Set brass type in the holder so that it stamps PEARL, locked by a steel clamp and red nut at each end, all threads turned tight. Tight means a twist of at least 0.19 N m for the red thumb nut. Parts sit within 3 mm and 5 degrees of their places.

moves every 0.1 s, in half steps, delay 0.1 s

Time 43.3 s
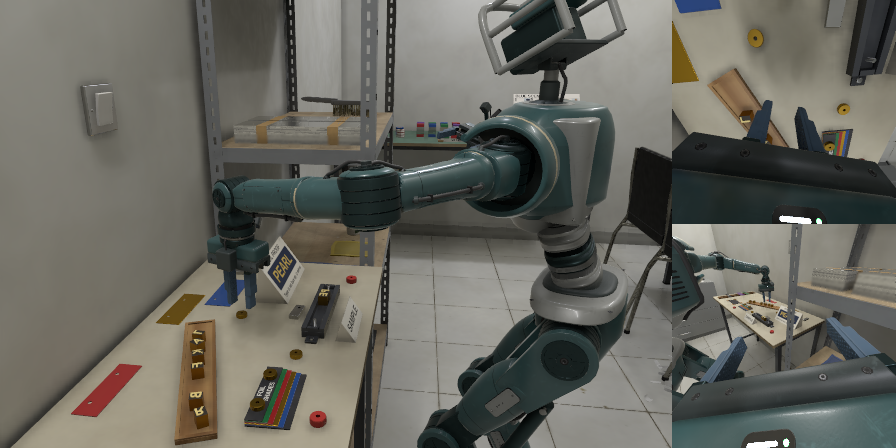C518 R584562624422507437438475574110e668603614 L450615472500600500587500451032e510548427

L430514447499516502500
L447526461500510503500
L467524477500506503500
L486512492
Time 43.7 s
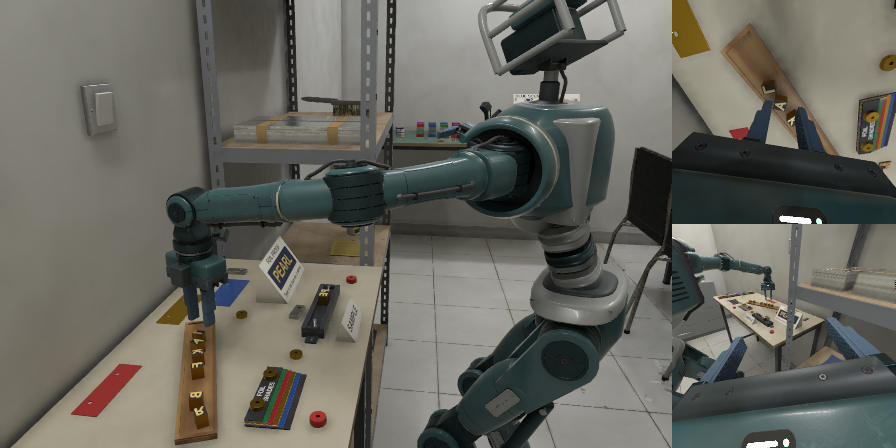C518 R584562624422507437438475574110e667603614 L435618461500600500581500441032e505549434

hold
hold
hold
L500518500498502499497
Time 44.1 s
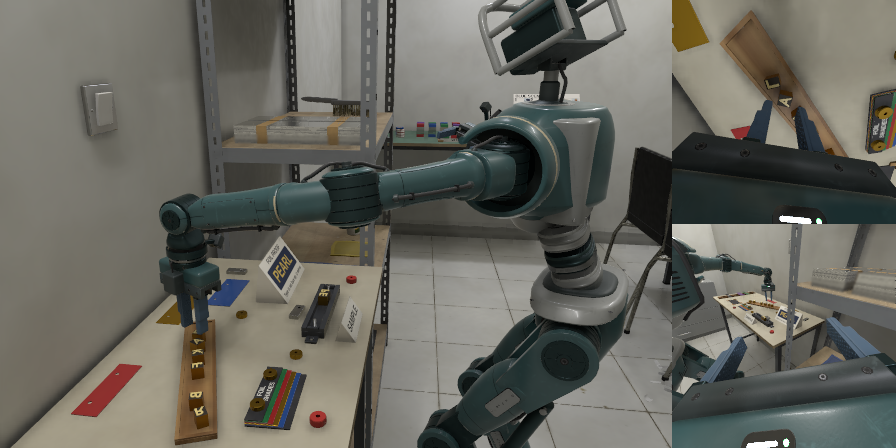C518 R584562624422507437438475574110e667603614 L433619459500600500580500440032e504550436

L500534500
L500538500500502497500
L500532497
L500522500
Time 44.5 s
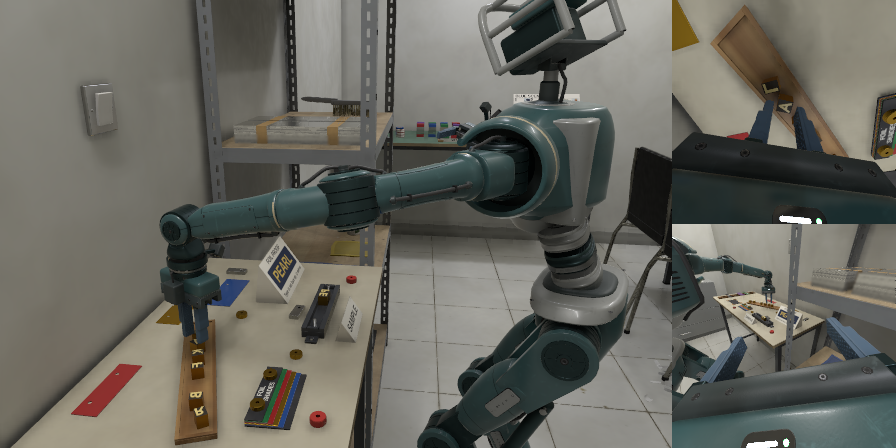C518 R584562624422507437438475574110e667603614 L433625459501600500579499439029e503552437

L500514500
L500508500
hold
hold
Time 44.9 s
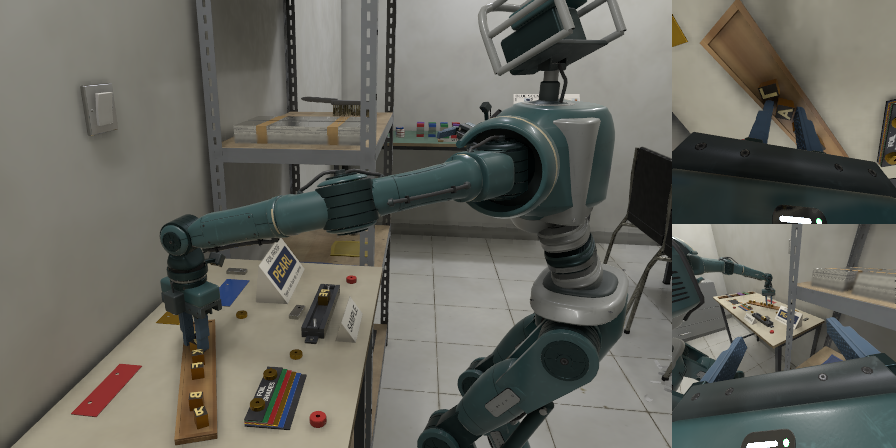C518 R584562624422507437438475574110e667603614 L433629459501600500579499438029e502553438

L500498500499500502481
hold
hold
hold
